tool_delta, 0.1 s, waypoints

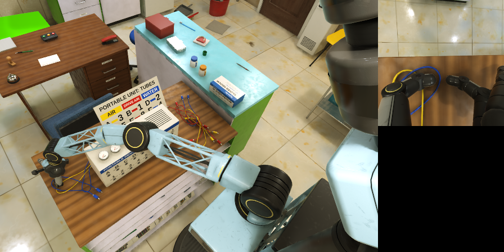R -605 1292 551, -31 95 -9, -58 -11 81, 20, tips 0 -22 158, 30 125 157, 0 21 160, -30 124 157. Base. Camera 1303, 8 80 59, 100 -9 0

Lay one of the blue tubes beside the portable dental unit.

R497499513499499500498t500502500i500500500m500498500r500500500 B500500499
